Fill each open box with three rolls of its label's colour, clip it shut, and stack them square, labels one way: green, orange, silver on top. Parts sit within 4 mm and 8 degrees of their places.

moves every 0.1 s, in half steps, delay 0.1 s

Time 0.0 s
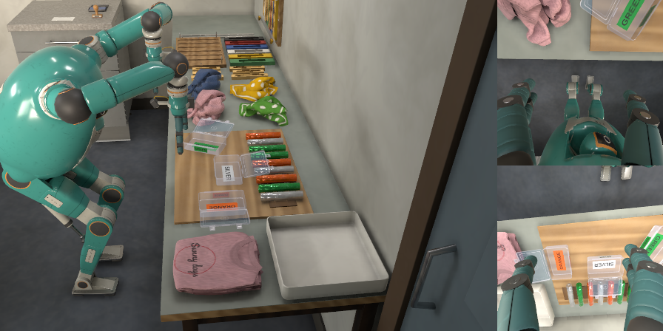C533 R450677562500600500491500600126t500425646i512574647m488574647e388633522 L415678666501600501508501400126t500575645i512426647m488426647e411632740

hold
B500499500
B501497499
B502494498
B504491497
B505488497
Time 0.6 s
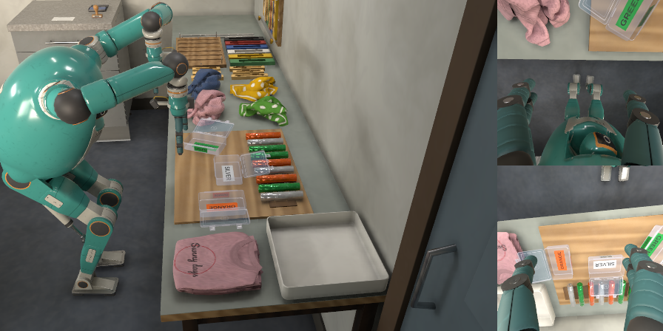C533 R450677560500600500492500600126t500425646i512574647m488574647e388633521 L416678664501600501508501400126t500575645i512426647m488426647e411632738

B506485496
B506482495
B507479494
B509477493
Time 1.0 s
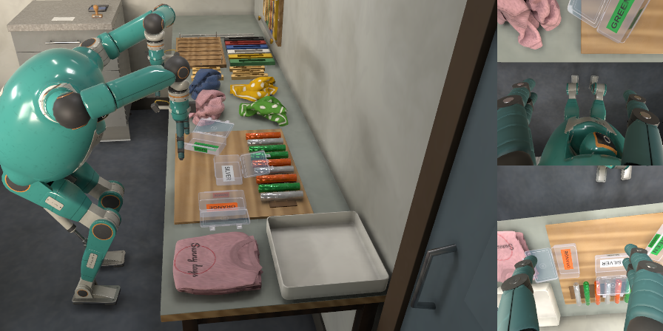C533 R452677553500600500493500600126t500425646i512574647m488574647e389633514 L419678657501600501507501400126t500575645i512426647m488426647e415632731

B510474492
B510472492
B511470492
B512468491
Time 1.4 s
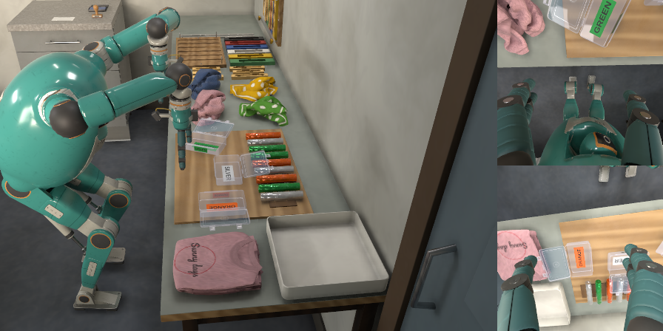C533 R455677539500600500495500600126t500425646i512574647m488574647e391633502 L424678644501600501505501400126t500575645i512426647m488426647e422632718

B512466490
B513465490
B514464490
B514462489
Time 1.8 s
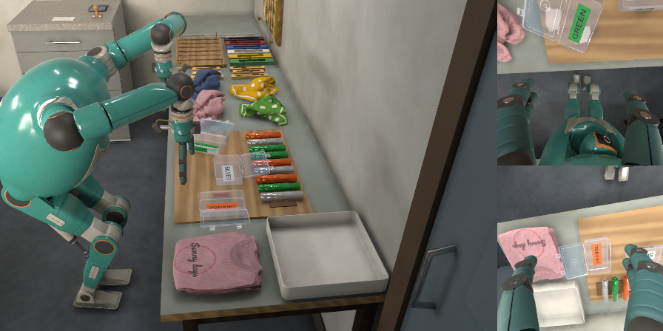C533 R458677521500600500498500600126t500425646i512574647m488574647e394633486 L430678627501600501502501400126t500575645i512426647m488426647e431632702

B514461489
B514461489
B514460488
B514460488
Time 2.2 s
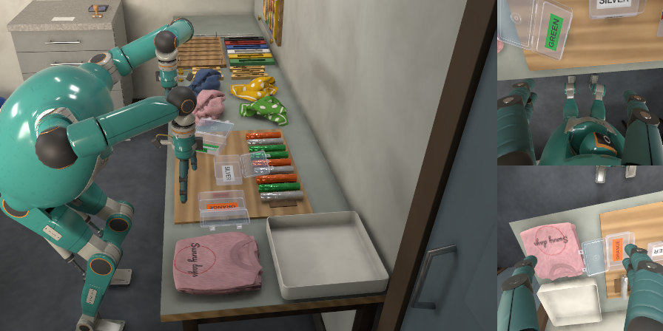C533 R462677501500600500501500600126t500425646i512574647m488574647e396633468 L437678608501600501498501400126t500575645i512426647m488426647e440632682

B515460489
B515461489
B514461489
B514462489
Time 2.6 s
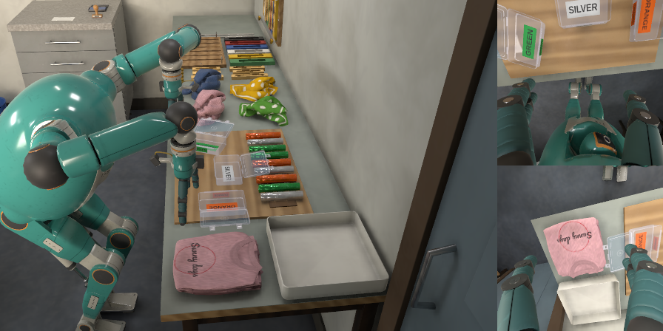C533 R464677479500600500505500600126t500425646i512574647m488574647e397633449 L443678587501600501495501400126t500575645i512426647m488426647e449632661

B514462489
B513464489
B513465490
B512467491
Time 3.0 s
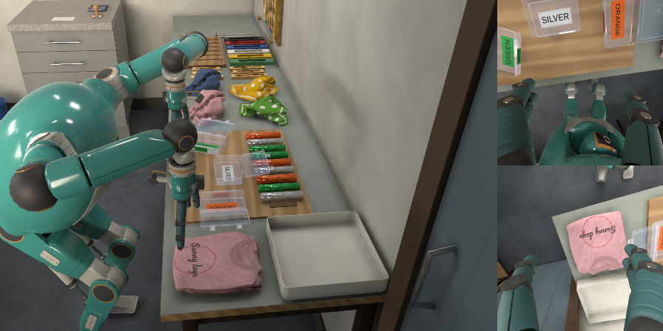C533 R466678459500600500508500600126t500425646i512574647m488574647e398633431 L449678567501600501492501400126t500575645i512426647m488426647e456632641

B511469491
B511471491
B510473492
B509475493
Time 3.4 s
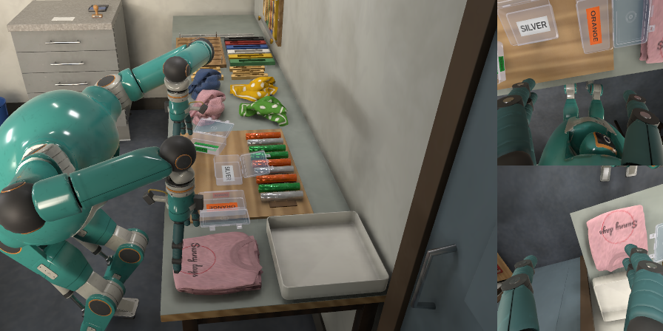C533 R467677442500600500511500599126t500425646i512574647m488574647e398633415 L452678551501600501489501401126t500575645i512426647m488426647e462632624

B508478494
B507481495
B506483495
B505486496
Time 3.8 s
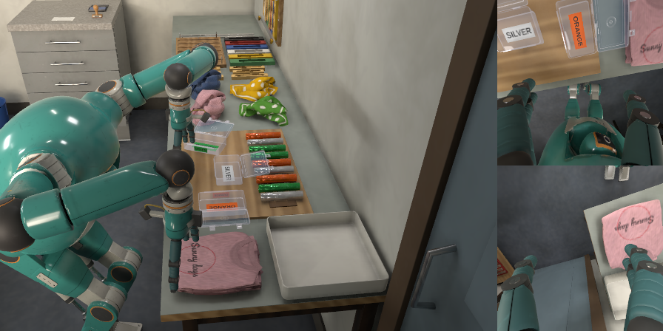C533 R467677430500600500513500599126t500425646i512574647m488574647e398633405 L455678539501600501487501401126t500575645i512426647m488426647e466632612

B504489497
B503492498
B502495498
hold
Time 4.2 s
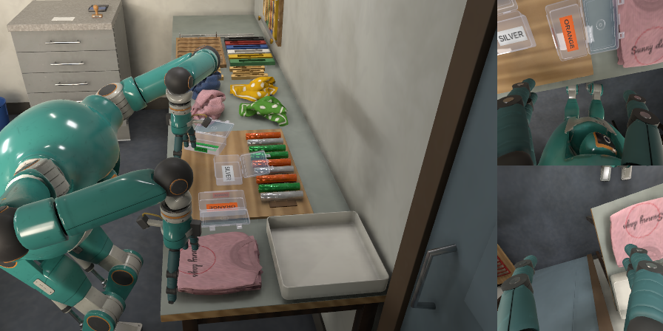C533 R467677423500600500514500599126t500425646i512574647m488574647e398633399 L456678533501600501486501401126t500575645i512426647m488426647e468632606

hold
hold
L509508516500498500500t500492500i500508500m500508500
L518516534500496500500t500488500i500512500m500512500
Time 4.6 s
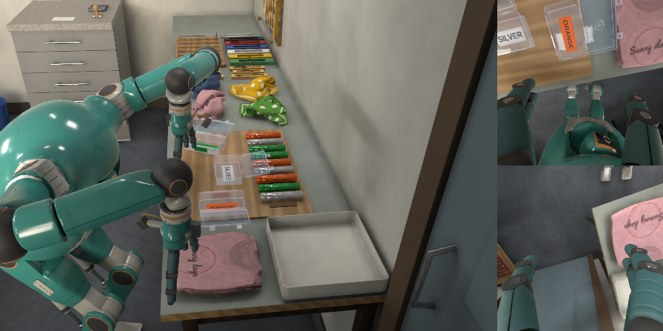C533 R467677423500600500514500599126t500425646i512574647m488574647e398633398 L456678532501600501486501401126t500575645i512426647m488426647e468632605

L532526561500492500500t500489500i500511500m500511500
L542536581500490500500t500491499i500509499m500509499
L548542594498488501500t500497502i500504501m500504501
L551542598498488501500t500503500i500502500m500502500e454528599
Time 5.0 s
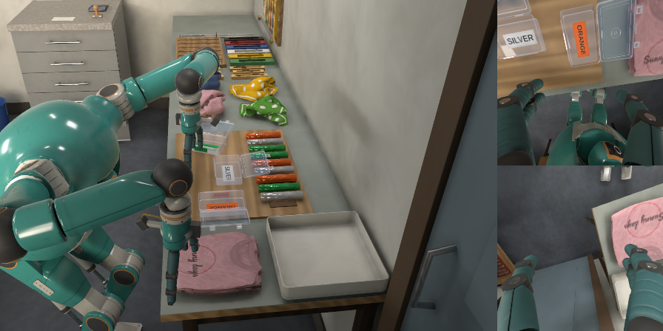C533 R467677423500600500514500599126t500425646i512574647m488574647e398633398 L463684544501600501491501400107t500563646i512439647m488439647e466637618

L551542598500488500500t500501500i500501500m500501500
L551542598500488500500t500498499
L551544598500488500500t500495499
L551544598500488500500t500489501i500508501m500508501
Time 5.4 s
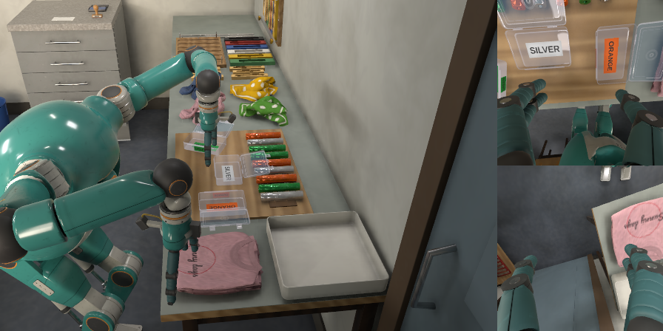C533 R467677423500600500514500599126t500425646i512574647m488574647e398633398 L474693565500600500500500400104t500562646i512442647m488442647e455643638

L550542592499488498500t500498500i500500499m500500499
L545542583501490498500t500494501i500506501m500506501
L531540558502494499500t500504499i500497499m500497499
L517534530500496500500i500497500m500497500
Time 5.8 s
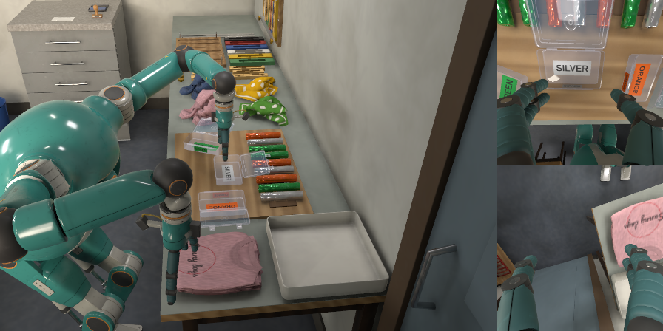C533 R467677423500600500514500599126t500425646i512574647m488574647e398633398 L484702585500600500508500400094t500556646i512445647m488445647e444647650

L508520512
hold
hold
hold
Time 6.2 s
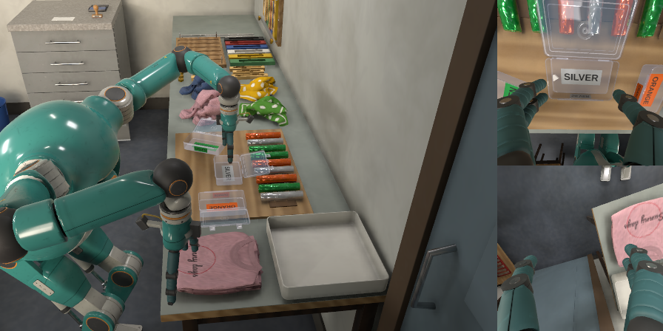C533 R467677423500600500514500599126t500425646i512574647m488574647e398633398 L487707590500600500510500401100t500559645i512442647m488442647e443648651

hold
hold
hold
L499500498
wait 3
L501520498e503498497
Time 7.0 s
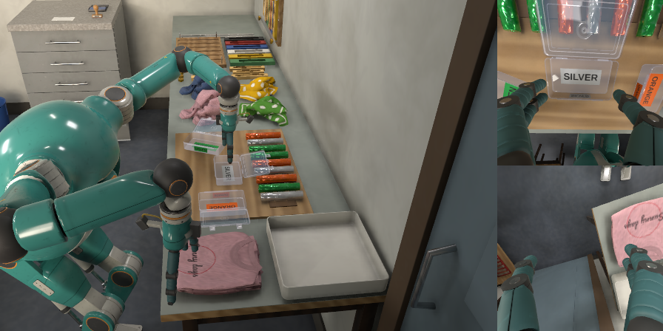C533 R467677423500600500514500599126t500425646i512574647m488574647e398633398 L487707589500600500510500401100t500559645i512442647m488442647e443648651

L503544497
L503558497
L502562499
L502554499
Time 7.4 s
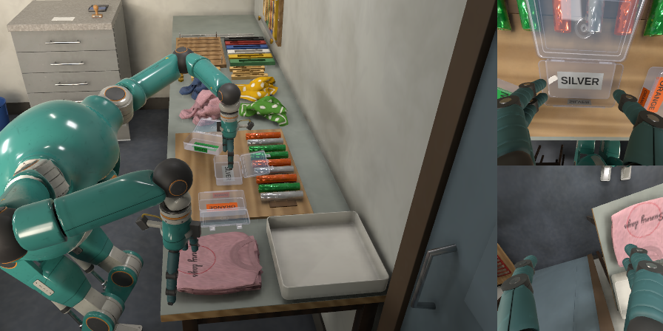C533 R467677423500600500514500599126t500425646i512574647m488574647e398633398 L487715589500600500510500401100t500559645i512442647m488442647e444650651

L502542499t500503500i500496500m500496500
L500524500t500508500i500492500m500492500
hold
hold
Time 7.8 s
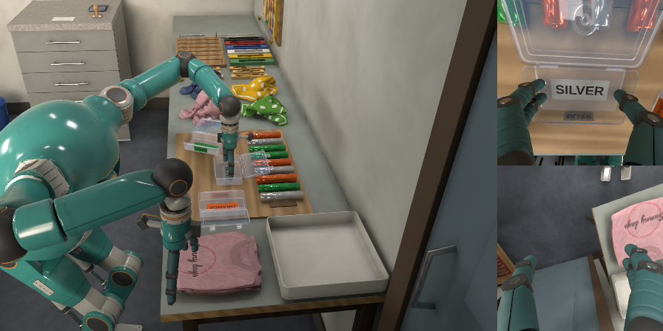C533 R467677423500600500514500599126t500425646i512574647m488574647e398633398 L487724588500600500510500400106t500562646i512439647m488439647e445653650

L496502499t500507499i500494499m500495499
L480502497t500508498i500494498m500494498
L461502495t500509498i500493498m500493498
L453502495t500510498i500492498
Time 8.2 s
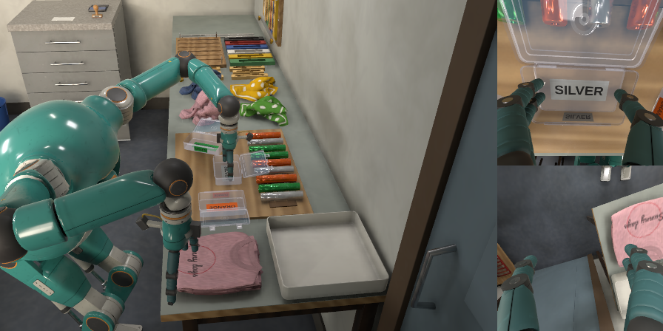C533 R467677423500600500514500599126t500425646i512574647m488574647e398633398 L486724588500600499510499400107t500562647i512438648m488438648e445653651

L455502494t500501498i500499498m500499498
L470502496t500498499i500501499m500501499
L487500500m500502499
Lt500501500i500499500m500499500
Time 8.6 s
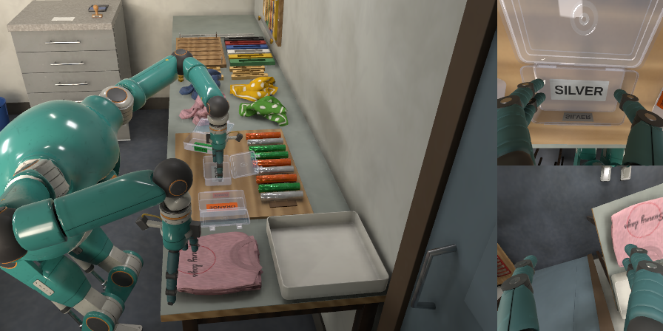C533 R467677423500600500514500599126t500425646i512574647m488574647e398633398 L478724587500600499510499401105t500561646i512439647m488439647e442651653

Lt500490501i500508501m500508501
Lt500478501i500518502m500517502
Lt500470499i500524501m500524501
L500498500t500506499i500498499m500499499
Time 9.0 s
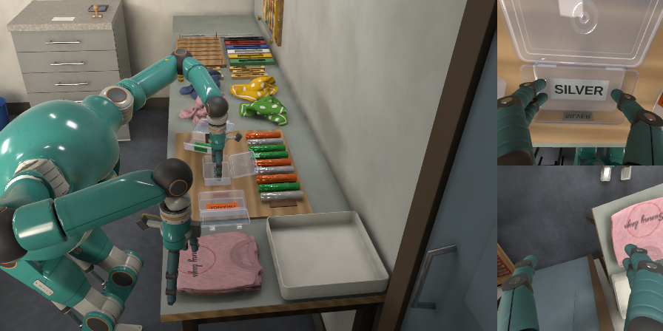C533 R467677423500600500514500599126t500425646i512574647m488574647e398633398 L477724587500600499510499400090t500552647i512445648m488445648e441651653

L500484500t500507498i500499498m500499498
L502466499t500508499i500504498m500504498
L508446500t500495499i500509499
L523436500t500490500i500511500m500512500
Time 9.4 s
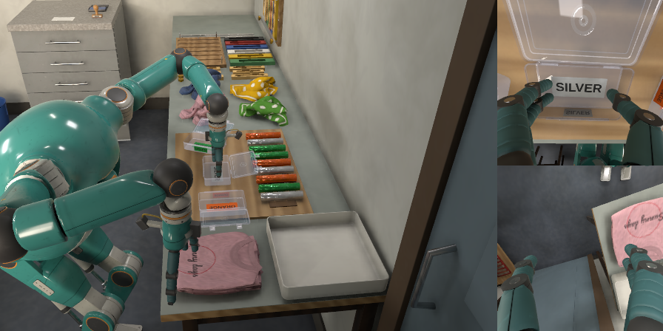C533 R467677423500600500514500599126t500425646i512574647m488574647e398633398 L477720587500600499510499400079t500549646i512453647m488453647e441650653

L557454502t500489500i500512500m500512500e522488481
L590480503t500491500i500512500m500512500
L607496504t500489500i500512500m500512500
L609500504501498498500t500488500i500505500m500505500
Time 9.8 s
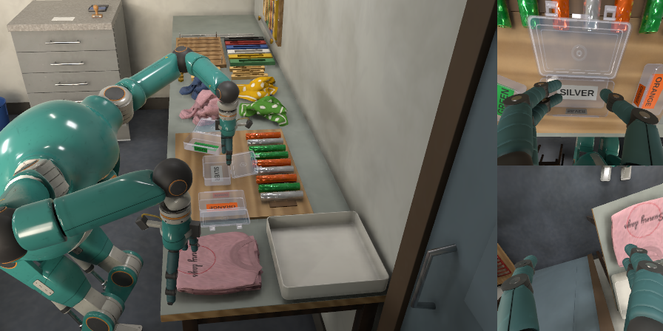C533 R467677423500600500514500599126t500425646i512574647m488574647e398633398 L489711588500600500510500401054t500538646i512467647m488467647e445649650

L609498504t500494500i500505500m500505500
L609498504t500495500i500503500
L603502503499500498500t500493498i500508499m500507499
L590506503t500498500i500501500m500501500
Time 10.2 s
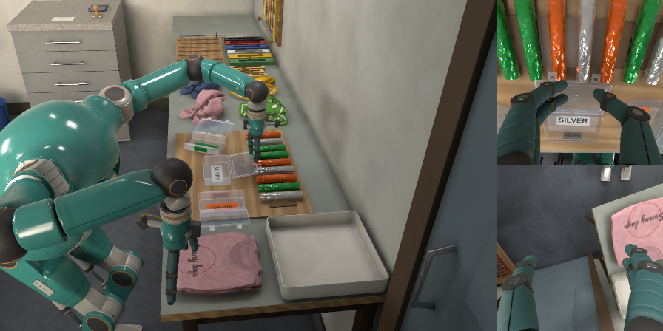C533 R467677423500600500514500599126t500425646i512574647m488574647e398633398 L512711588499600500511500401038t500528646i512474647m488474647e457653639

L563514502
L534520503i500498500
L513516502501498498500t500501500
hold
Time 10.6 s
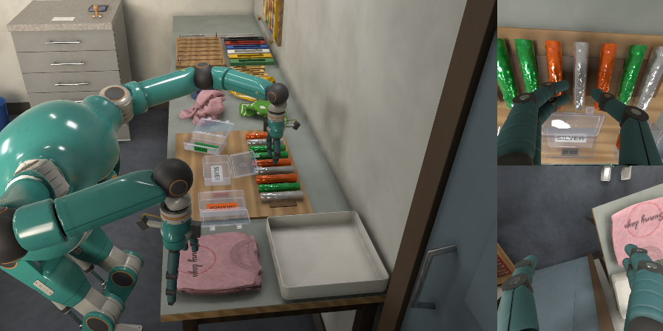C533 R467677423500600500514500599126t500425646i512574647m488574647e398633398 L526714589499600500511500401033t500526646i512475647m488476646e463656631

hold
hold
hold
L500514500
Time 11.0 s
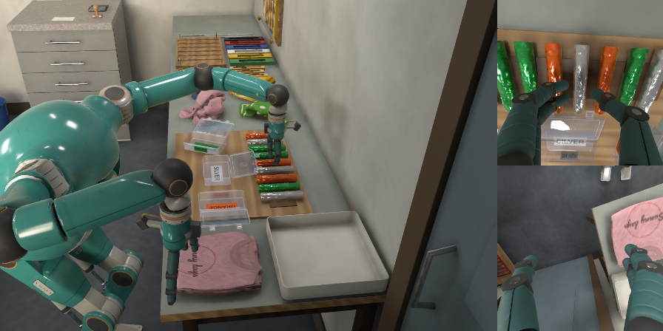C533 R467677423500600500514500599126t500425646i512574647m488574647e398633398 L527715589500600500512500401034t500526646i512475646m488476646e464656631

L500530500e502506499
L500540500e502510499
L500540500e499512502
L500536500
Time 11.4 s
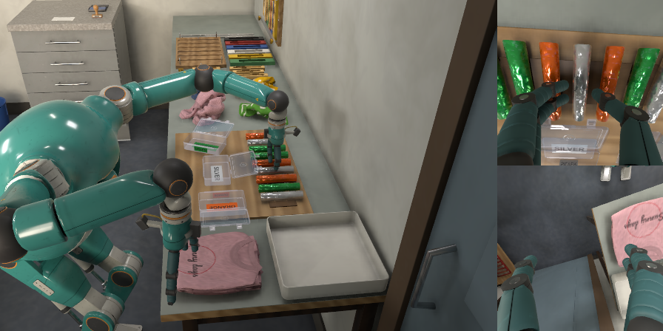C533 R467677423500600500514500599126t500425646i512574647m488574647e398633398 L527721589500600500512500401034t500526646i512475646m488476646e464658631

L500528500t500496500i500504500m500504500
L500516500t500495500i500505500m500505500
L501508502t500495500
L501506502t500495500i500504500m500504500
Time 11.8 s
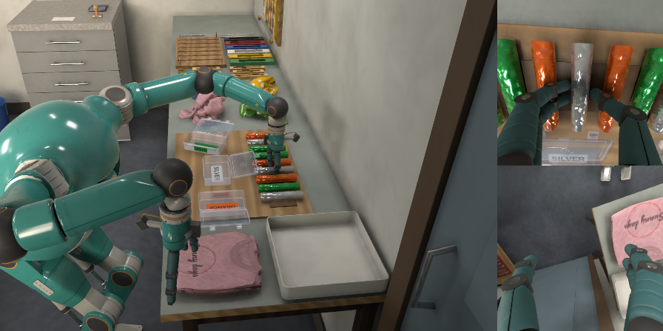C533 R467677423500600500514500599126t500425646i512574647m488574647e398633398 L526726588500600500512500401027t500523646i512479646m488479646e464660631

Lt500499500i500504500m500499500
Lt500498499i500501500m500501500
Lt500495498i500502499m500503499
L502504501t500491497i500504498m500505498
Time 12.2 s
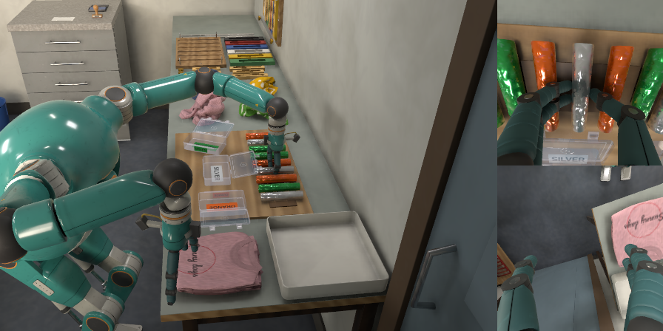C533 R467677423500600500514500599126t500425646i512574647m488574647e398633398 L527726588500600500512500401024t500522646i512481647m488481646e464660631

L522504504t500491497i500506498m500506498
L542502509
L552500508
L550494506
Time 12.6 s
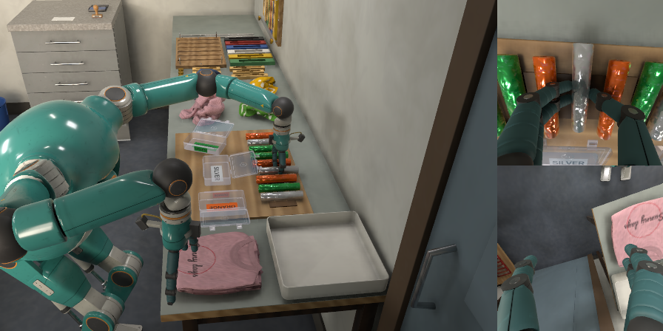C533 R467677423500600500514500599126t500425646i512574647m488574647e398633398 L532726589500600500512500401022t500520645i512481646m488481646e466661627

L531474506499500498500
L509448502
L487422500499492498500
L470412498500480500500
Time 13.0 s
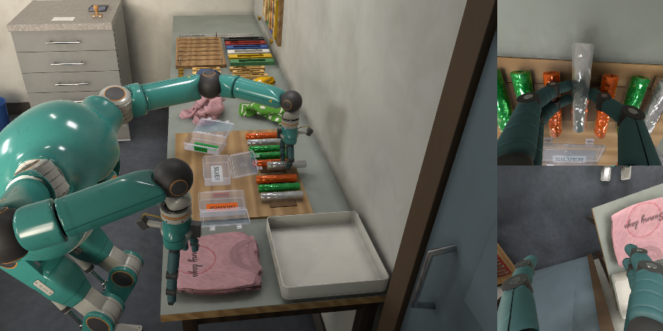C533 R467677423500600500514500599126t500425646i512574647m488574647e398633398 L537719590500600500513500401022t500520645i512481646m488481646e469660622

L437440498500456500500
L407478496500436500500
L389500497502424499500
L382504497502416499500
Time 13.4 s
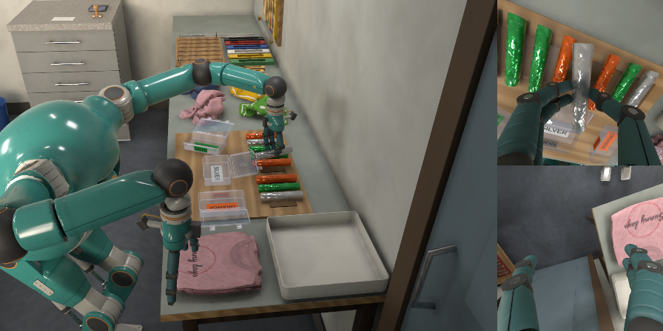C533 R467677423500600500514500599126t500425646i512574647m488574647e398633398 L523708590502600501547500412022t500520645i512481646m488481646e462653632

L376504495501412502500e441478561
L373504493501410502500e446478549
L371504494502408501500e448478542
L372508496503406503500
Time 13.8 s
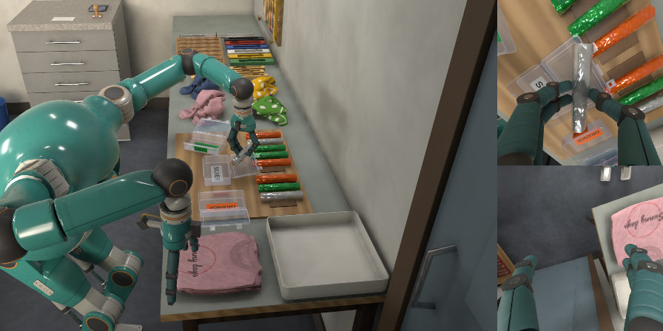C533 R467678423500600500514500599126t500425646i512574647m488574647e398633398 L496708589503600504591499458022t500520645i512481646m488481646e450648646

L384514496503416503500
L424530497503444503500
L464536498501472504500
L487524500
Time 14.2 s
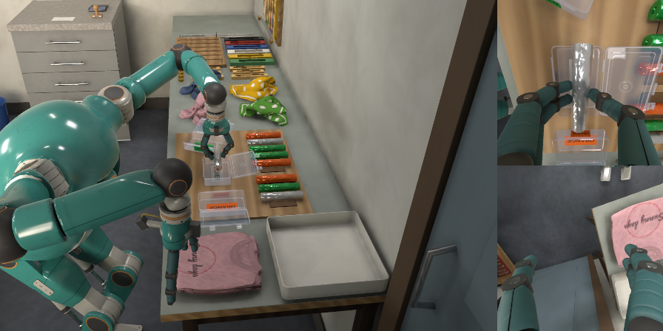C533 R467677423500600500514500599126t500425646i512574647m488574647e398633398 L476712589501600507600499508022t500520645i512481646m488481646e442646652

L496508499
hold
hold
hold
L501510498
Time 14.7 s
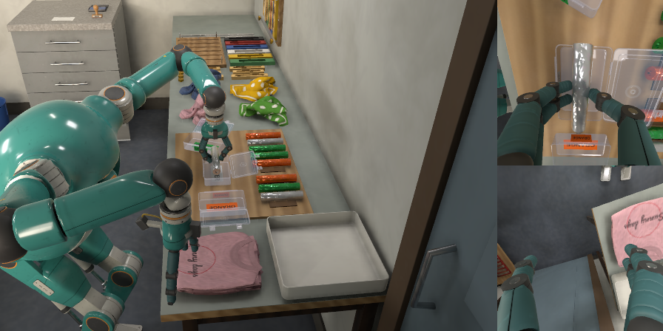C533 R467677423500600500514500599126t500425646i512574647m488574647e398633398 L475714589499600507600500510022t500520645i512481646m488481646e442647652

L501518496
L501518496
L500514494
L501518496498500499500
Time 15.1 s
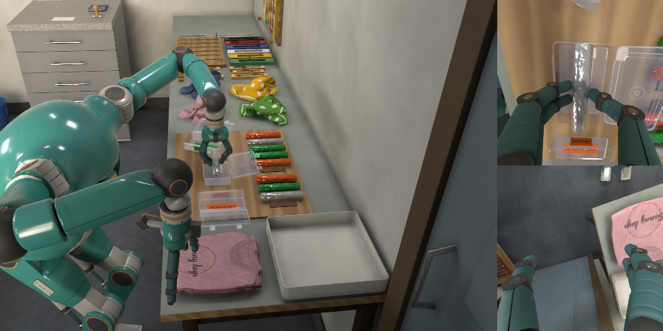C533 R467677423500600500514500599126t500425646i512574647m488574647e398633398 L475717588499600507600500510022t500520645i512481646m488481646e443648651

L500524500496500499500
L501524504491500498500
L501520504489500499500t500494498i500504499m500504499
L499512504t500498500i500501500m500501500
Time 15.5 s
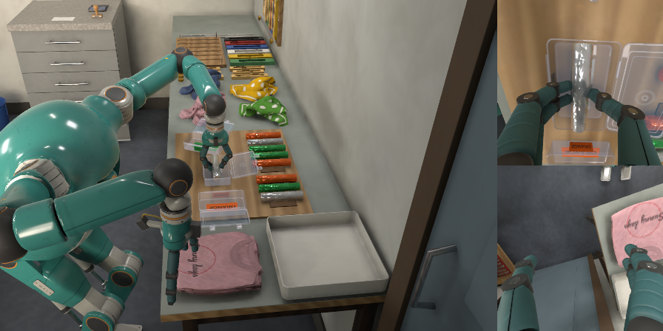C533 R467677423500600500514500599126t500425646i512574647m488574647e398633398 L475722588500600502600500510022t500520645i512481646m488481646e442650652

L499506502496500499500t500501500i500499500m500499500
L500502500t500502500i500498500m500498500
L500502500500500500500
Li500498500
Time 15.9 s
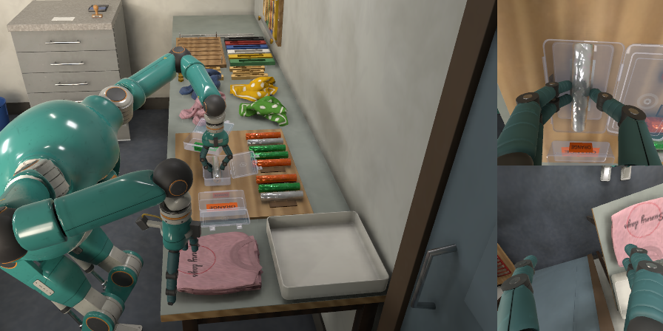C533 R467677423500600500514500599126t500425646i512574647m488574647e398633398 L475723588500600500600500509025t500522645i512480646m488480646e440650654

hold
Li500498500m500498500
L499496498
L499478498i500497500
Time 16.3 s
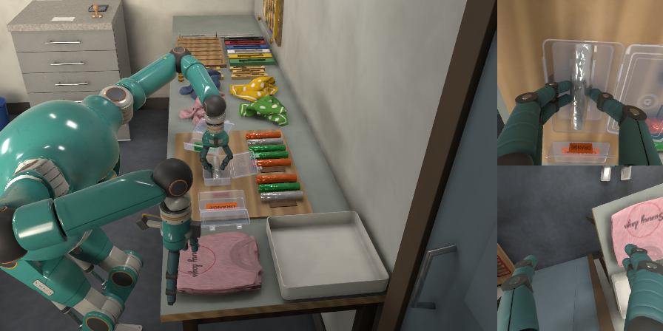C533 R467677423500600500514500599126t500425646i512574647m488574647e398633398 L475723588500600500600500510026t500523645i512480646m488480646e440650654

L503456497500504500500
L525444484500520500500t500501500
L551442468499540498500t500503500i500498500m500497500
L579464450499564498500e566502447
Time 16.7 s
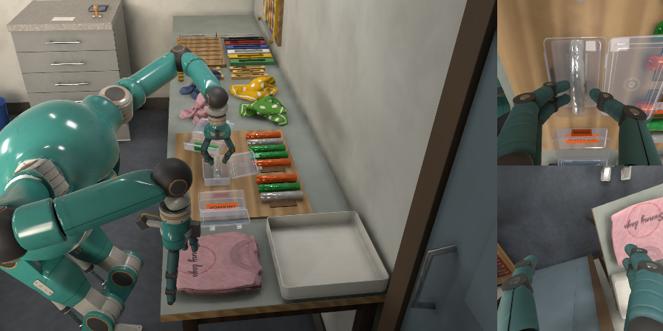C533 R467677423500600500514500599126t500425646i512574647m488574647e398633398 L479714586500600500600500499028t500523645i512477646m488478646e441648653

L600488437499580498500e584512425
L611500430499586498500e586522417
L611502430499588498500e578524411
L611502430501588496500e571518402
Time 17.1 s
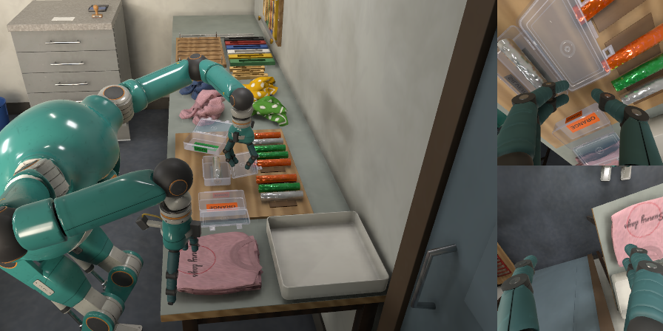C533 R467677423500600500514500599126t500425646i512574647m488574647e398633398 L500711572499600499583500444033t500525645i512476646m488475646e457651638

L611502430501588496500e562518397
L609500431501586496500e552512391
L600504437499580496500
L573516456499558496500
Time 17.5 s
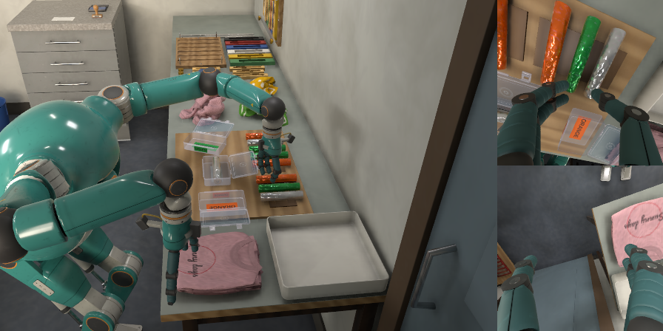C533 R467677423500600500514500599126t500425646i512574647m488574647e398633398 L523712557499600500533500406033t500525645i512476646m488475646e471654616

L543524475501534496500
L521518492501514496500
L506506498499504498500
hold
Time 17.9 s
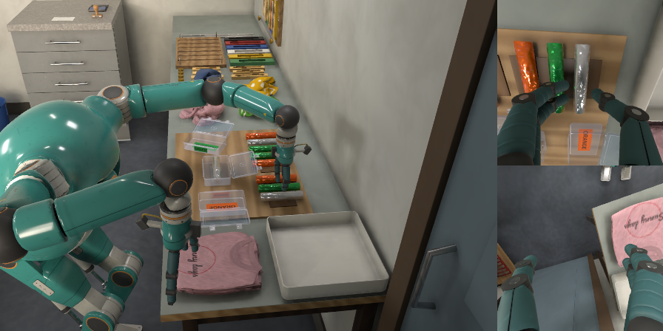C533 R467677423500600500514500599126t500425646i512574647m488574647e398633398 L531715552500600500511500401033t500526645i512476646m488475646e475657603

L500500500
hold
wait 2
L500514500
L501530498500498500500
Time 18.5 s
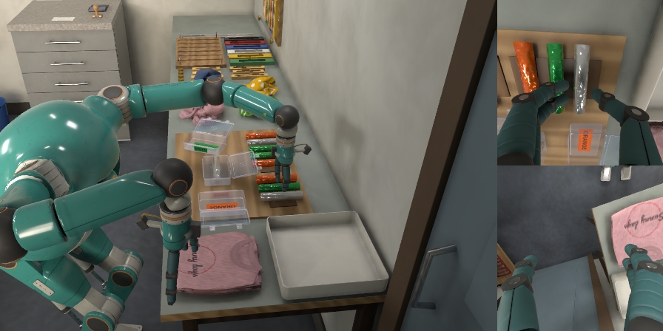C533 R467677423500600500514500599126t500425646i512574647m488574647e398633398 L531715552500600500511500401033t500526645i512476646m488475646e475657603

L501538498
L500538500
L500534500
L500528500t500496500i500503500m500503500
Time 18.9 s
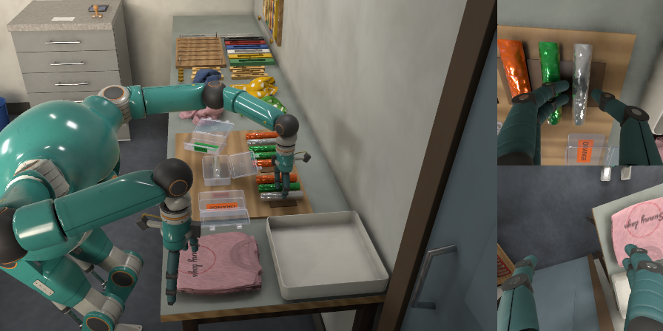C533 R467677423500600500514500599126t500425646i512574647m488574647e398633398 L531723551500600500512500401033t500525645i512476646m488475646e475661603

L500518500i500504500
L501510502t500496500m500503501
Lt500496500i500503501m500503501
Lt500496500i500503501m500503501
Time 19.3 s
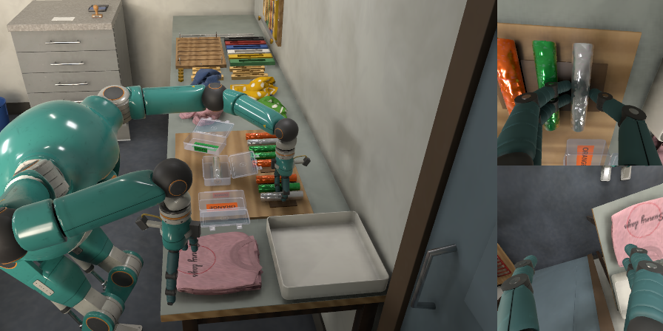C533 R467677423500600500514500599126t500425646i512574647m488574647e398633398 L531726551500600500512500401026t500522645i512479646m488479646e475662602

Lt500501500i500500501m500499500
Lt500497499i500501499m500501499
Lt500494498i500504498m500504499
L501504502t500491497i500506498m500505499
